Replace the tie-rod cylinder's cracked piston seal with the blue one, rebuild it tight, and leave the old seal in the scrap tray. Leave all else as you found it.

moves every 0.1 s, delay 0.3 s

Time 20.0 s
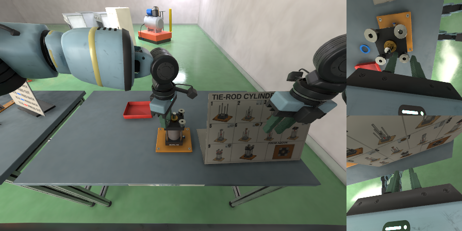C545 R577574300500600500600500492026e632543253 L492584319500600500454500411034e421515291 E500545

L500500500500560500500e498508502
L499501500500560500500
L500500500500560500500
L500500500500560500500e499508502
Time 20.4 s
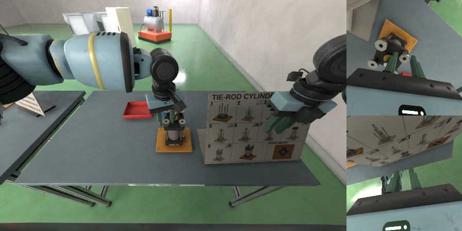C545 R577574301500600500600500492026e632543253 L492584319500600500402500481034e420520293 E500545

L500500500501560500500
L500500500501560500500
L500501500500560501500e501508502
L500500500500560501500
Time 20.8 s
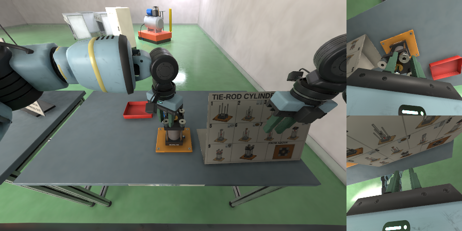C545 R577574300500600500600500492026e632543253 L492584319500600499424501565034e419524294 E500545

L501500500500560500500e500505501
L500501500500560500500
L500500500500560500500e500505501
L500500500500559500500
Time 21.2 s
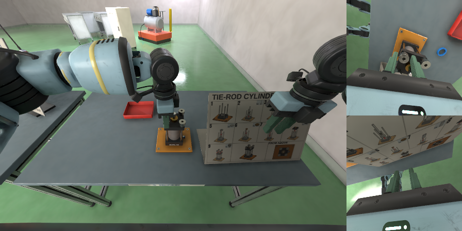C545 R577574300500600500600500492026e632543253 L492584319499600500503500600034e419528295 E500545

L500500500500558500500
L500501500500558500500e500505501
L500500500500558500500
L500500500500556500484
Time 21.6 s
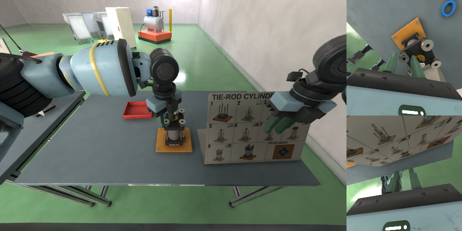C545 R577574300500600500600500492026e632543253 L492584319500600500580500560034e418530295 E500545

L500500500500538500500e499502500
L500500500500515500500
hold
L500500500500498499500
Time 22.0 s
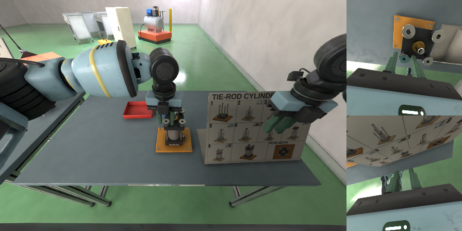C545 R577574300500600500600500492026e632543253 L492584319500600500598500479033e418533296 E500545

L500500500500480500493
L500500500500458500500
L500499500500446500500e500494499
L500499500500444500500
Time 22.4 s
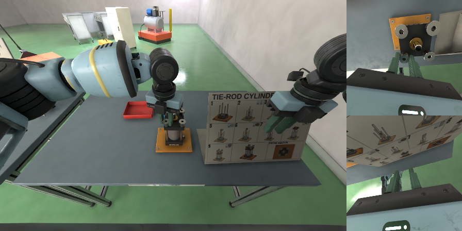C545 R577574300500600500600500492026e632543253 L492584319500600500594500467025e418532295 E500545

L500499500500442500500e501493499
L500499500500441500500
L500499500500440500500e501493499
L500499500500440500500
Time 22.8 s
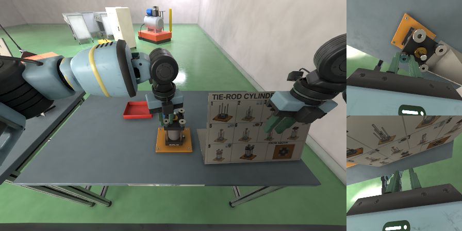C545 R577574300500600500600500492026e632543253 L492584319500600500593500537025e418531295 E500545

L500499500500440500500e500490498
L500499500500440500500
L500499500500440500500
L500499500500440500500e502492499
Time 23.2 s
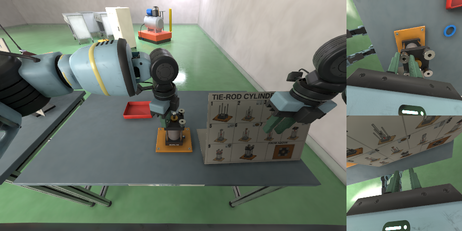C545 R577574300500600500600500492026e632543253 L492584319500600500529500596025e418529295 E500545

L500499500500440500500
L500499500500440500500e501489497
L500499500500440500500
L500499501500440500500e502489497
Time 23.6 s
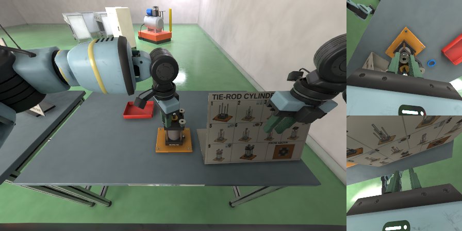C545 R577574300500600500600500492026e632543253 L492584319500600500444500583025e419525294 E500545

L500499501500440500500
L500499501500440500500e501490497
L500499501500440499500
L500499501500440499500e502487496
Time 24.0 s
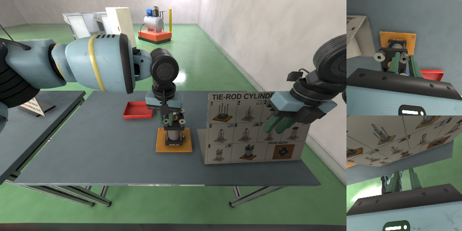C545 R577574300500600500600500492026e632543254 L492584319500600500402500518025e420521293 E500545

L500499501500440500500
L500499501500440500500
L500499501500455500500e503489496
L500499500500479500500
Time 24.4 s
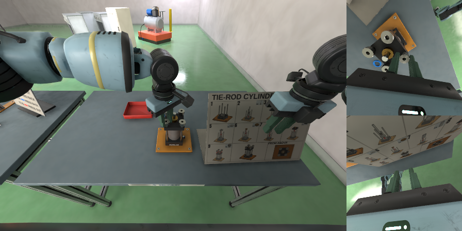C545 R577574301500600500600500492026e632543253 L492585319500600499432500427025e421517292 E500545

hold
hold
L500499501500500500510
hold
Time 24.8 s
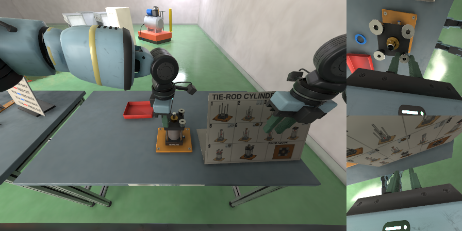C545 R577574300500600500600500492026e632543253 L492584319500600500488500401025e422512291 E500545

L500499500
hold
L500500500500501500500
L500500500500516500500
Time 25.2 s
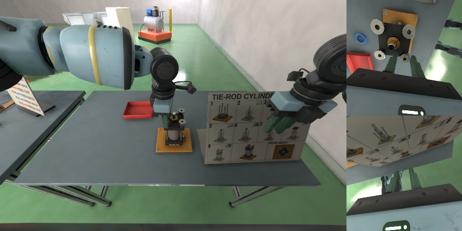C545 R577574300500600500600500492026e632543253 L492584320501600500489500401034e422512291 E500545

L500501500500540500500
L500501500500555500500e498511504
L499500500500559500500
L500500500501560500500
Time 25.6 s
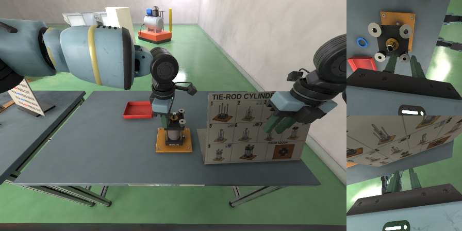C545 R577574300500600500600500492026e632543253 L492584319500600500472500404035e421513291 E500545

L500501500501560500500e499509503
L500500500500560500500
L500500500500560501500
L500500500500560500500e499510503
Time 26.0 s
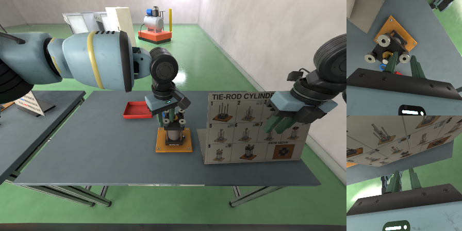C545 R577574300500600500600500492026e632543253 L492584319501600500408501461035e420518293 E500545

L500500500500560500500
L500500500500560500500e499507502
L500502499500560501500
L500500500501560500500
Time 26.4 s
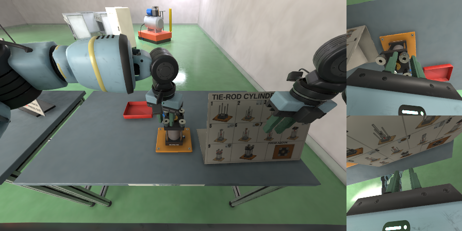C545 R577574301500600500600500492026e632544254 L492584320500600500412500548035e419523294 E500545

L500499500500560500500e498507501
L500500500500560500500
L500500500500560500500e501503501
L500501500500560500500
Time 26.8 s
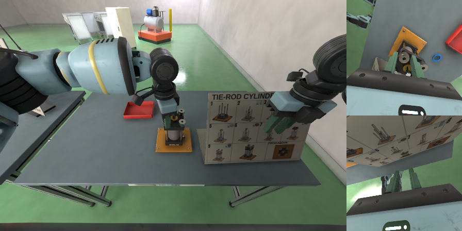C545 R577574300500600500600500492026e632543253 L492584319500600500483500599035e418527295 E500545

L500499500501560500500
L500500500500559500500e499507501
L500500500500558500500
L500500500500557500500e501504501
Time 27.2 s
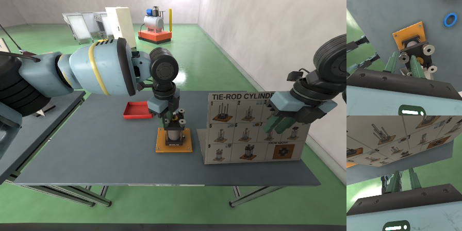C545 R577574300500600500600500492026e632543253 L492584319500600500566500575035e418529295 E500545

L500500500500557500500
L500500500500546500483
L500501500500524500500
hold
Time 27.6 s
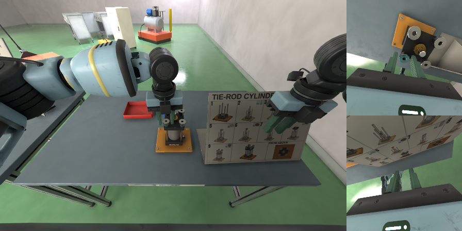C545 R577574300500600500600500492026e632543253 L492584319500600500600500498035e418532295 E500545

hold
L500500500501489500500e499495499
L500500500501467500500
L500500500500450500500e500494499
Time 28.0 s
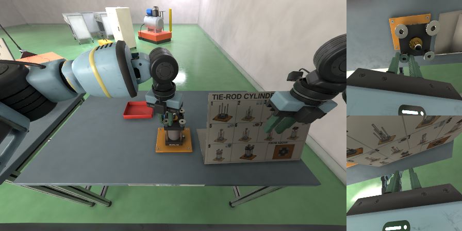C545 R577574300500600500600500492026e632543253 L492584319500600500594500466025e418533296 E500545

L500500500500444500500
L500500500500442500500e500494499
L500500500500441500500
L500500500500440500500e500495499
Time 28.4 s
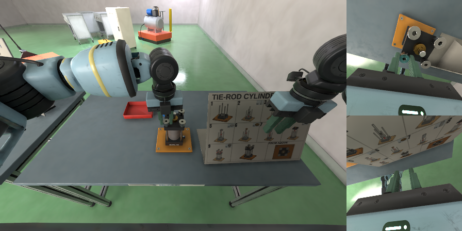C545 R577574300500600500600500492026e632543253 L492584319500600501598500519024e418531295 E500545

L500500500500440500500
L500500500500440500500e500491498
L500500500500440499500
L500500500500440500500e502492499
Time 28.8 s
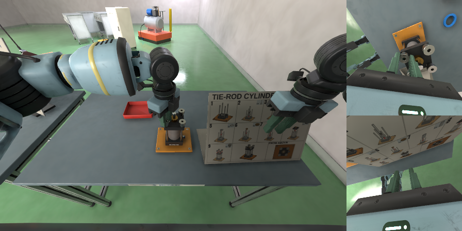C545 R577574300500600500600500492026e632543253 L492584319499600500557500582024e418529295 E500545

L500500500500440500500
L500500500500440500500e501493499
L500500500500440500500
L500500500500440500500e501489497
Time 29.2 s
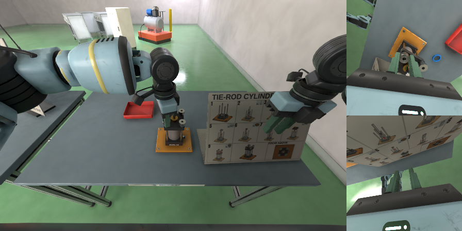C545 R577574300500600500600500492026e632543253 L492584319499600500471500596024e419526295 E500545

L500500500500440500500
L500500500500440500500e501490497
L500500500500440500500
L500500500500440500500e502490497
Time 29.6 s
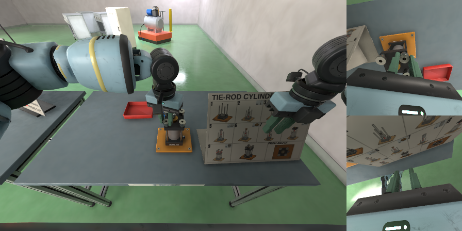C545 R577574301500600500600500492026e632543254 L492584319500600500404500527024e419523294 E500545

L500500501500440500500
L500500501500440500500e503487496
L500500501500440500500
L500500500500448500500
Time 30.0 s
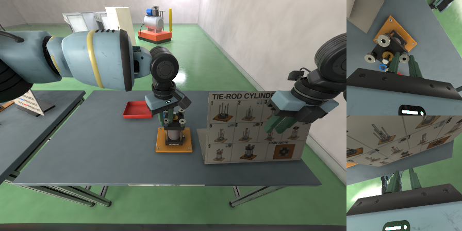C545 R577573300500600500600500492026e632543253 L492584319500600499419500441024e420518292 E500545

L500500500501470500500
L500500500500490500500
hold
hold
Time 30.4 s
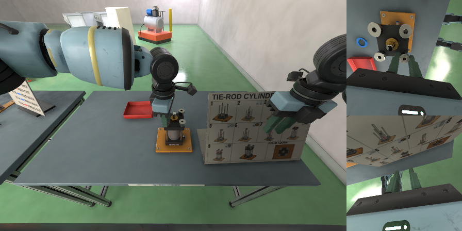C545 R577574300500600500600500492026e632543253 L492584319500600500485500401024e421514291 E500545

L500500501500500500510
hold
L500500500
hold
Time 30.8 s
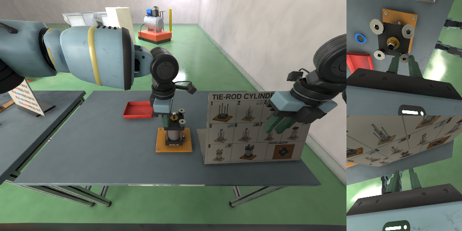C545 R577574300500600500600500492026e632543253 L492584319500600500489500401024e421513291 E500545

L500500500500508500500e500498499
L500500500500530500500
L500500500500550500500
L500500500500558500500e496510503
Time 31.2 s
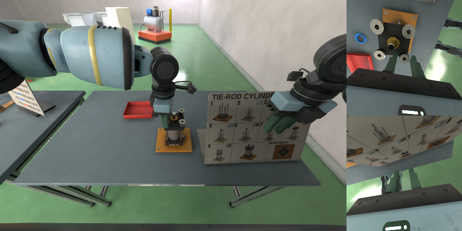C545 R577574300500600500600500492026e632543253 L492584319500600500487500401034e421513291 E500545

L500500500500560500500
L500500500500560500500
L500501500500560500500e498510503
L500500500500560500500
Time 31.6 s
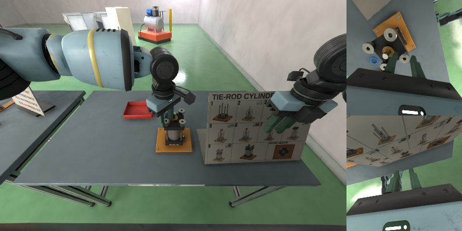C545 R577574300500600500600500492026e632543253 L492584319500600500425500434034e421517292 E500545

L500500500500560500500
L499501500500560500500e499508502
L500500500501560500500
L500500499501560500500
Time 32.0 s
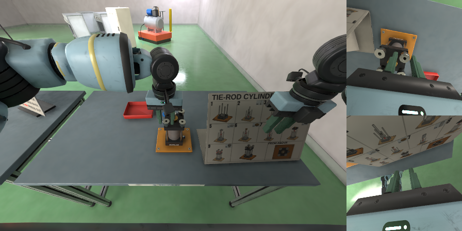C545 R577574301500600500600500492026e632543253 L492584319500600500400500507034e419521293 E500545

L500500500500560500500e500508502
L500500501500560501500
L500500500500559501500
L500501499500559500500e498507501
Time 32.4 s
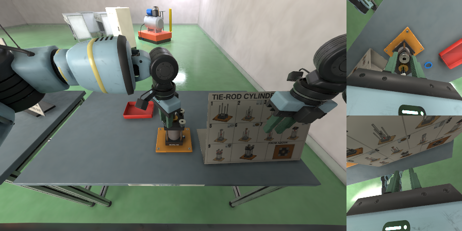C545 R577574300500600500600500492026e632543253 L492584319500600500453500588034e418525294 E500545

L500500500500560500500
L500499500500560500500e500505501
L500500500500560500500
L500501500500560500500e500506501
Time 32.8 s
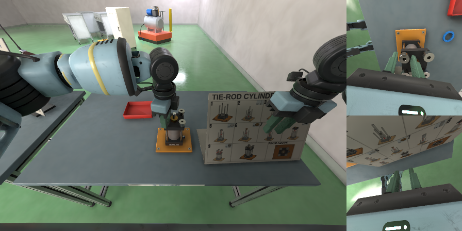C545 R577574300500600500600500492026e632543253 L492584319500600500528500596034e418529295 E500545

L500501500500553500483
L500500500500530500500
L500500500500509500500
L500500500500501500500
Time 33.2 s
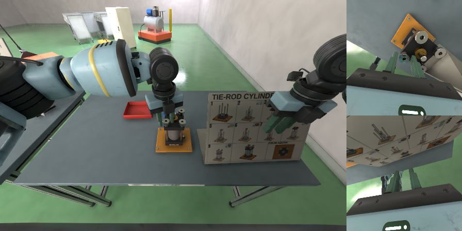C545 R577574300500600500600500492026e632543253 L492584319500600500596500528032e418531295 E500545

L500500500500493500500
L500500500500470500500e500494499
L500500500500449500500
L500500500500441500504e500494499
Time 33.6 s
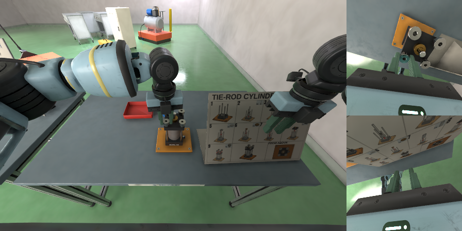C545 R577574300500600500600500492026e632543253 L492584319500600500599500512024e418532296 E500545

L500500500500441500500
L500500500500441500500e501493499
L500500500500440500500
L500500500500440500500e502492499
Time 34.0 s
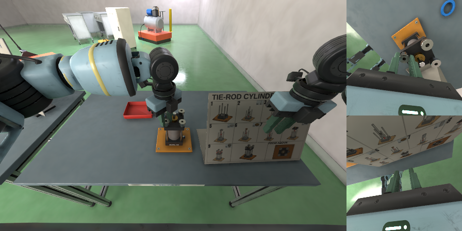C545 R577574300500600500600500492026e632543253 L492584319500600500566500575024e418530295 E500545

L500500500500440500500
L500500500500440500500e501491499
L500500500500440500500
L500500500500440500500e502491498
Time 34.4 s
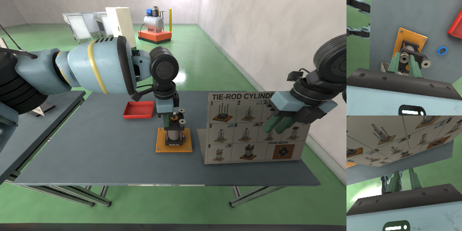C545 R577574300500600500600500492026e632543253 L492584319500600500483500598025e419527295 E500545

L500499500500440500500
L500499500500440500500e502491498
L500499500500440500500
L500499500500440500500e502489497
